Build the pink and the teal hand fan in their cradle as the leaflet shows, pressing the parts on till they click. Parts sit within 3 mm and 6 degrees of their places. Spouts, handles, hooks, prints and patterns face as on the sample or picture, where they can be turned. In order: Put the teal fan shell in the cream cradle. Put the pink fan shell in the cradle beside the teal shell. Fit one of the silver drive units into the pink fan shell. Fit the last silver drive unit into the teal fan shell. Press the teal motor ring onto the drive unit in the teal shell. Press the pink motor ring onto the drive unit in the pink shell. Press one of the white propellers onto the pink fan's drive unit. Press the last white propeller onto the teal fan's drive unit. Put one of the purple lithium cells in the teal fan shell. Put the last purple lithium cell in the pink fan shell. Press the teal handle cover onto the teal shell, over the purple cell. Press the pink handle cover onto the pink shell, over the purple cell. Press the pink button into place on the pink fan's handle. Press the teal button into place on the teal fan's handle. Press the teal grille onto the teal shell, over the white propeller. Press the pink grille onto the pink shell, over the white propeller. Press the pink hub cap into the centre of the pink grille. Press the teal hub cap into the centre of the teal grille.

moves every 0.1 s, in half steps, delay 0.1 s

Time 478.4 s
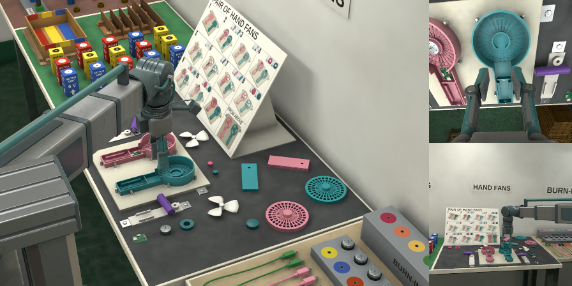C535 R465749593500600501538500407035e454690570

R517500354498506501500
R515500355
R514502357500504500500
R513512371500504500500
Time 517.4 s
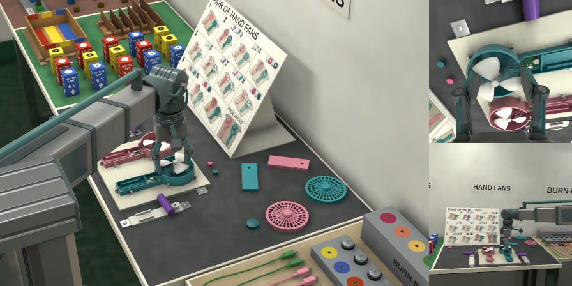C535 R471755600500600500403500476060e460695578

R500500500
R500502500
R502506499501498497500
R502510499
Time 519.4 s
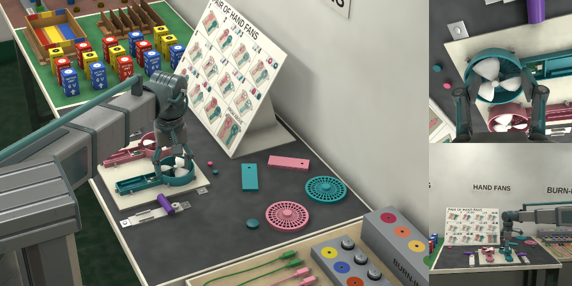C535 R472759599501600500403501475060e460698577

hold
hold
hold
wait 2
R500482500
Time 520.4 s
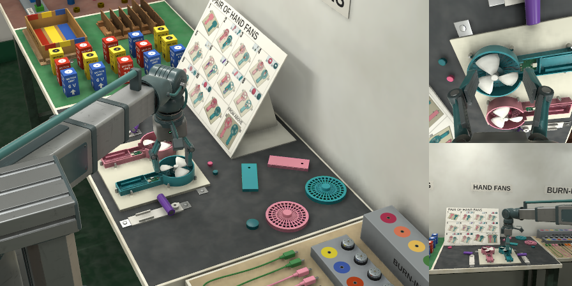C535 R471752598501600501407501464067e459692575

R495480450498406501500
R493492446498396501500
R495496445500394500500
R493500446500392500500
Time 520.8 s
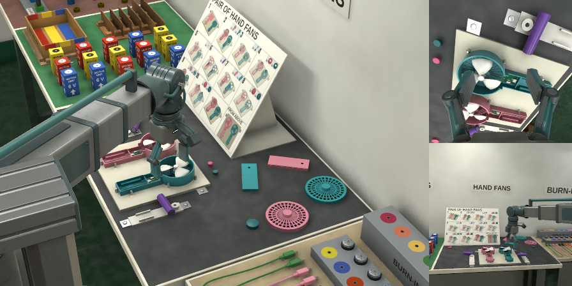C535 R470750589501600501441501419076e458690567

R493500446500394500500
R493504446498394501500
R493508446498394501500
R494516448498400501500
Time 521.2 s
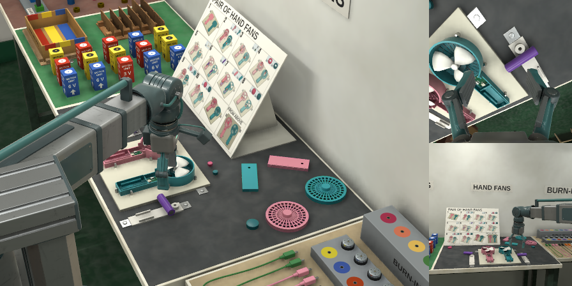C535 R469750580500600501499501400076e457690558

R494522454500412500500
R496530467500434500500
R496532478500456500500
R499524489500476500500
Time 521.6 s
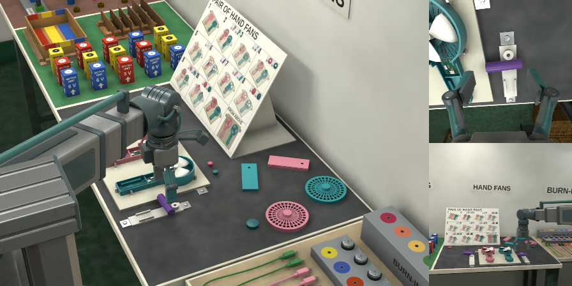C535 R468754573500600501541501409076e456694552

hold
hold
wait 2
R500508500
R500514500
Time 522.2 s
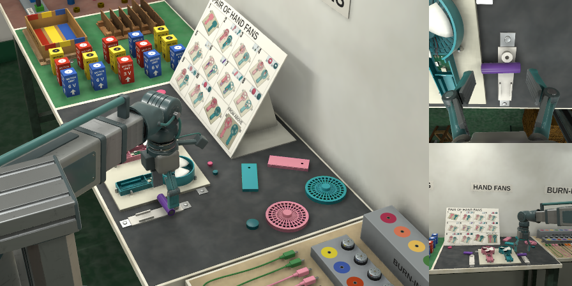C535 R468756573500600500546501411076e456695551

R500520500
R500520500499498498500
R500518500
R500514500
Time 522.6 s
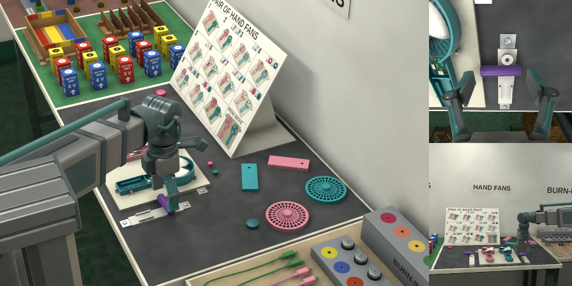C535 R468759573500600500546500411076e455698552

hold
R500504500
hold
R500502500500500500480
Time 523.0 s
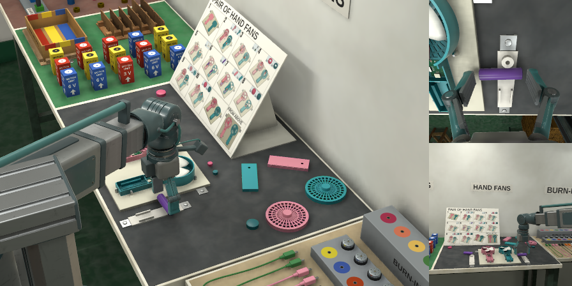C535 R468761573500600500546500411076e455699552

hold
hold
hold
hold
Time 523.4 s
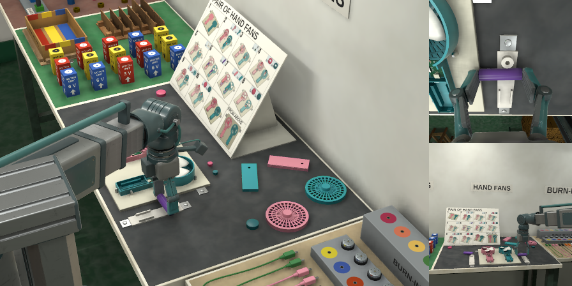C535 R468761573500600500546500411065e455699552

hold
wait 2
R498482501
R496464502500492500500
R485450511500470500500
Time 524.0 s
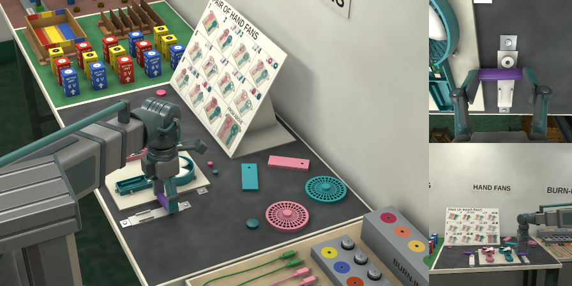C535 R468758573500600500547500412064e455697552

R473452523500442500500
R460464534500418500500
R454478539500404500500
R451490542501396502500
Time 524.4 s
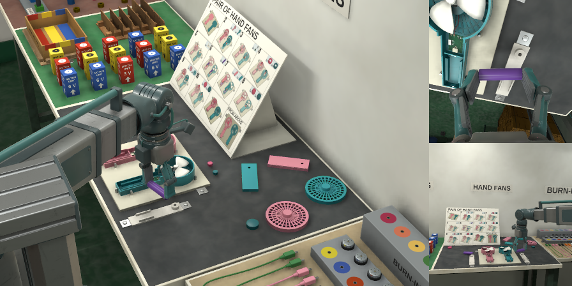C535 R462752577501600500578500438064e451691556

R451496542499394503500
R451500542498394501500
R451502542500394500500
R454506539500402500500
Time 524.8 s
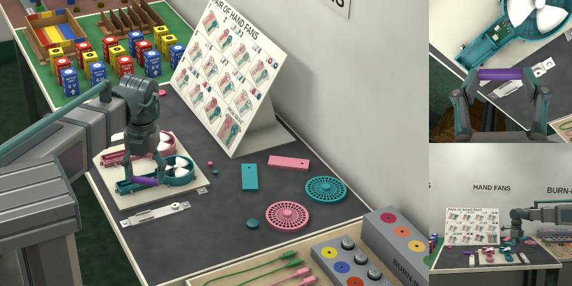C535 R454751585500600499600500495064e444691562

R459510534501412502500
R469518528501434502500
R480522518501454502500
R489518509
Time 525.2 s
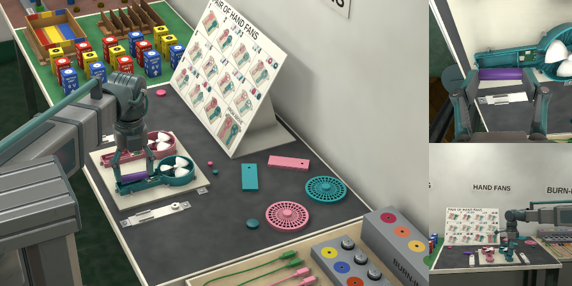C535 R448754590500600500593500537064e440693567

R495510504500490500500
hold
hold
hold
R500504500500498500500
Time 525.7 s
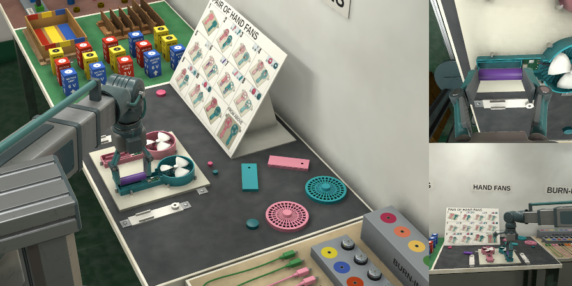C535 R448755590500600500591500542064e439694567

R498508501500496500500
R498512501
R500514500
R500516500
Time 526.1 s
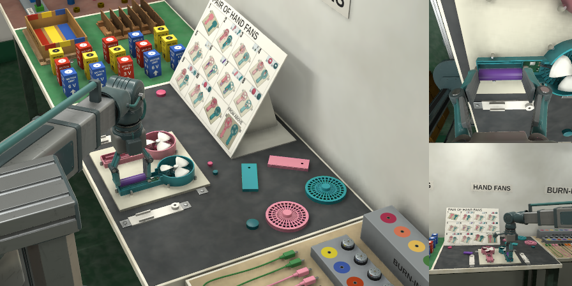C535 R447757590500600500590500543064e439696567

R500514500
R500512500
R500508500
R500506500
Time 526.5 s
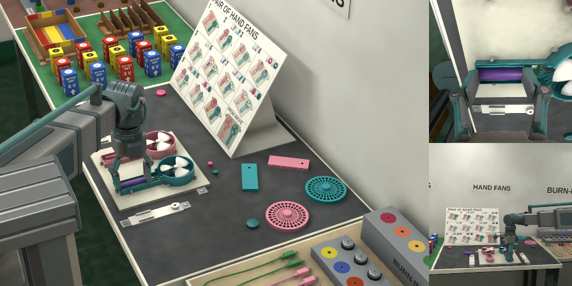C535 R448759590500600500590500543064e439698568

hold
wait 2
R500500500500500500510
R500500500500500500507
hold
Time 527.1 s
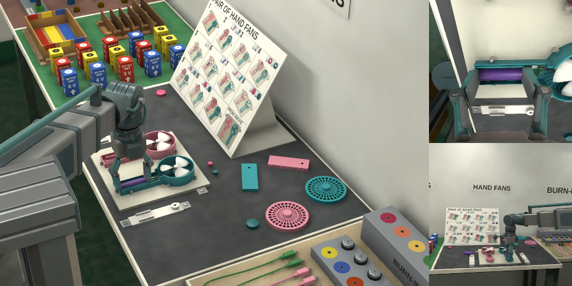C535 R448759590500600500590500543065e439698567

hold
hold
hold
R500484500
R500468504500498500500
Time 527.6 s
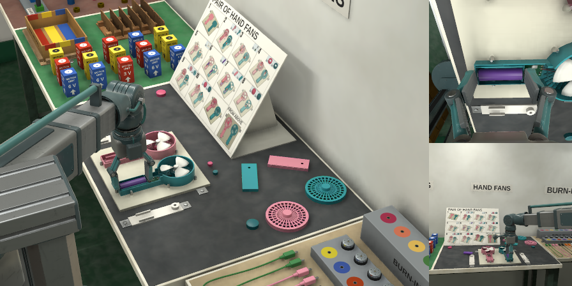C535 R448759590500600500590500543072e439697567

R498454529500486500500
R496450559500472500504
R494464597500456500500
R492480622500444500500
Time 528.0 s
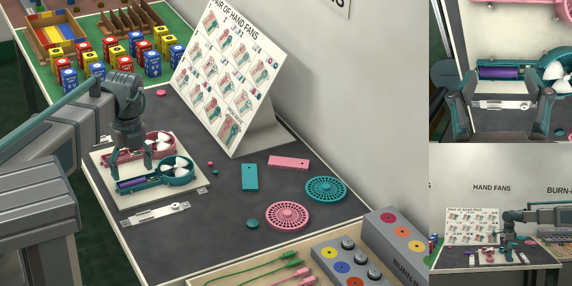C535 R447752596500600500586500552072e439691575

R492494640500436500500
R492498647500432500500
R491500647500432500500
R491500647500432500500
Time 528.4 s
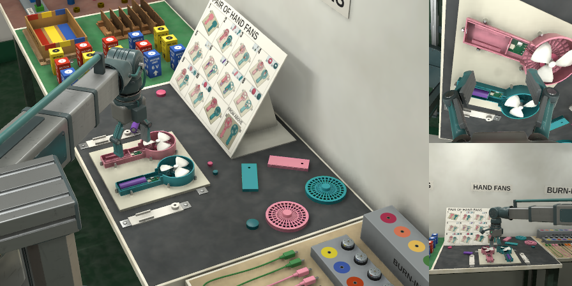C535 R446750619500600500561500579075e439691599

R490500646500432500500
R491502643501432502500
R493512629503440501500
R495522608503450501500
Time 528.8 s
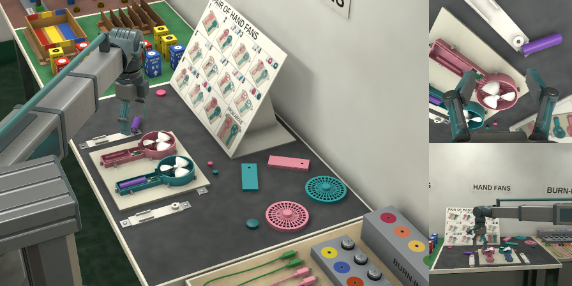C535 R444750644500600499525501597075e438692623

R494530573502466499500
R497532541500480500500
R499524516
hold
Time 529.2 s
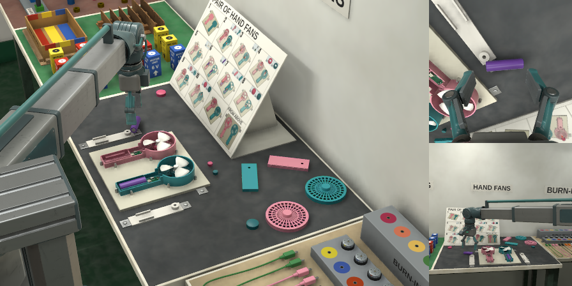C535 R443755656500600500506500600075e438696632

hold
hold
R501508502500508500500
R502514504500514500500
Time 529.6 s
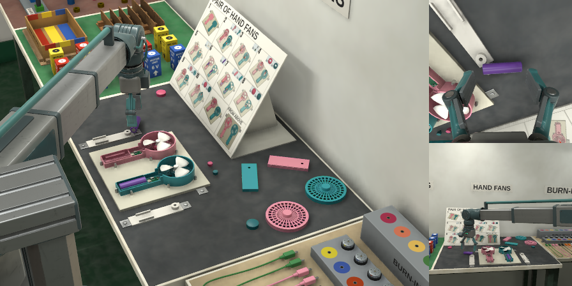C535 R443756656500600500506500600075e438697632

R500520504500514500500
R500520504500510500500
R501518502
R500514500
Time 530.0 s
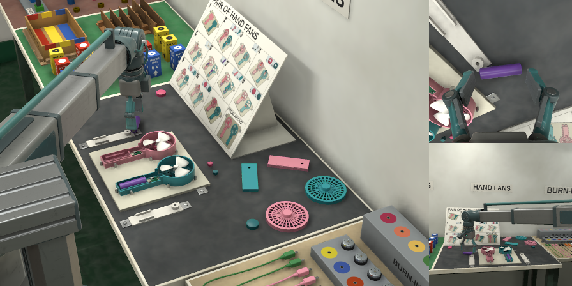C535 R444760657500600500513500599075e438700633

hold
R500504500
hold
R500500500500500500481
R500500500
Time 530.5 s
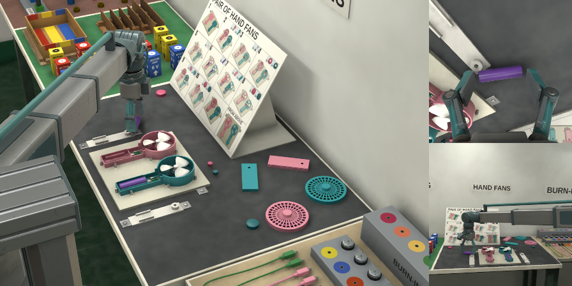C535 R444761657500600500513500599076e438701633

hold
hold
hold
hold
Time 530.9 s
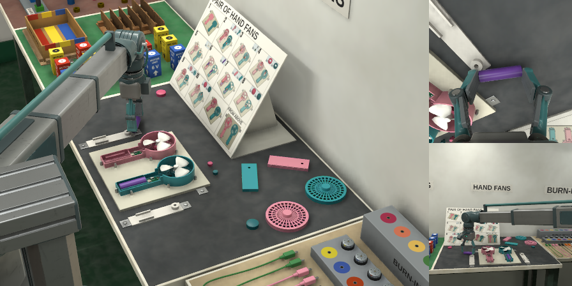C535 R444761657500600500513500599064e438700633

hold
R500502500500500500490
hold
hold
hold
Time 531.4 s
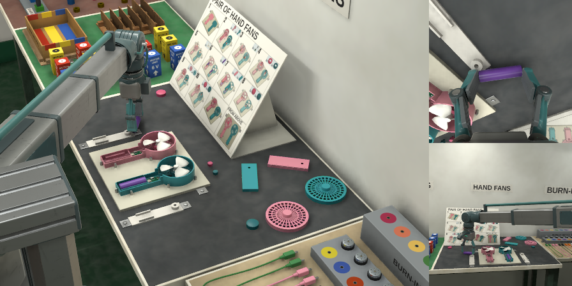C535 R444761657500600500513500599064e438700633

hold
R499486498
R499470494500504500500
R493452470500522500500
R489448448500538500500
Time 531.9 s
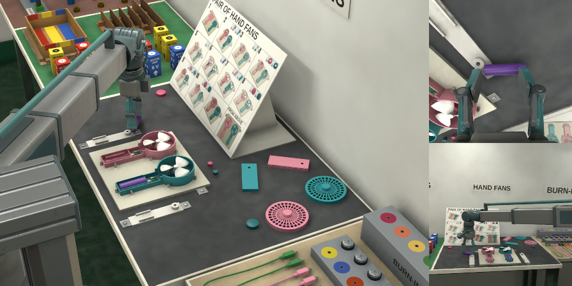C535 R443757656500600500517500599054e438697631

R489462452500536500500
R494480472
R498496492
R499500498500502500503
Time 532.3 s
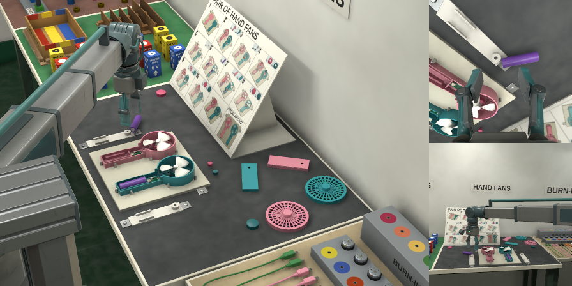C535 R442752650500600500532500595054e436693625

hold
R500500500
R502496504500498500500
R502484510496494502500
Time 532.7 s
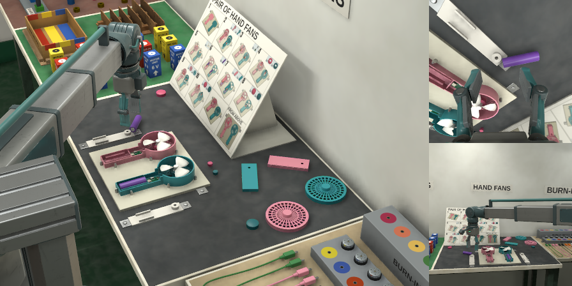C535 R442752650500600500532500595057e436692625

R505482524494488501518
R507500545488476503500
R510524555486472504500
R507540545488476503500
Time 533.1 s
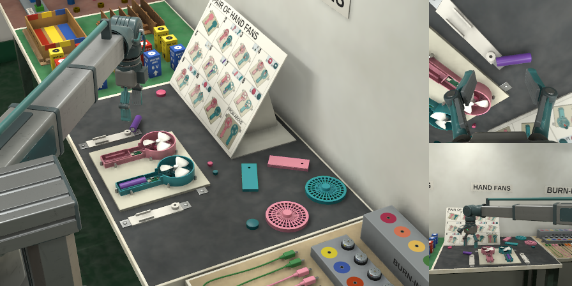C535 R443751656499600495521505598075e438692634

R505540524
R502526508
hold
hold
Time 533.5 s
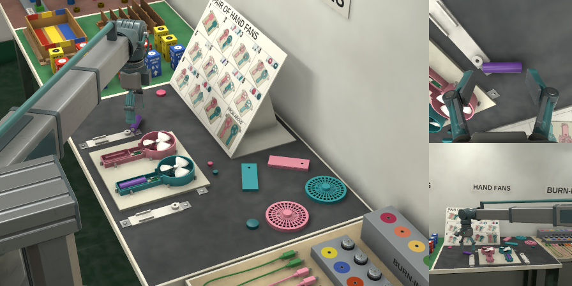C535 R444756659499600492515508598075e439697639

hold
R500506500502502499500
R498514501506502499500
R498520501
R500522500
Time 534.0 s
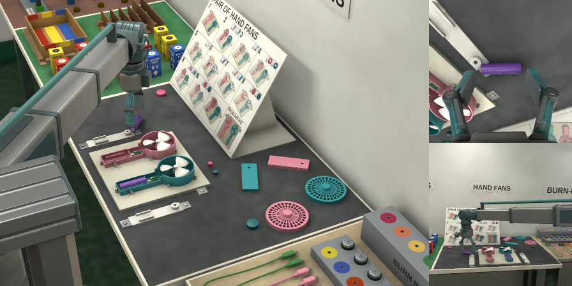C535 R443758659499600494516506598075e439698638

R500518500502502499500
R500514500
R500508500
R500506500
